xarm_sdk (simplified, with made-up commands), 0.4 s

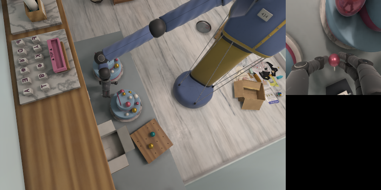R 922 -661 81, 17 7 -98, 82 54 18, 26, tips 0 -25 176, 15 23 177, -15 25 178. Base. Camera 1157 -250 1262, -31 -13 -94, -57 82 7
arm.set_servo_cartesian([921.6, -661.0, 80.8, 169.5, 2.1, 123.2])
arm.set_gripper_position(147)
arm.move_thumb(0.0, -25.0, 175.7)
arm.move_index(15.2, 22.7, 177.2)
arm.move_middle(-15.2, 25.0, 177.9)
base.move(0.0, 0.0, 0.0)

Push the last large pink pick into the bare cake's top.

arm.set_servo_cartesian([924.8, -665.2, 104.5, 167.4, 1.6, 119.1])
arm.set_gripper_position(65)
arm.move_thumb(0.0, -10.1, 170.2)
arm.move_index(15.2, 12.2, 173.8)
arm.move_middle(-15.2, 12.0, 173.9)
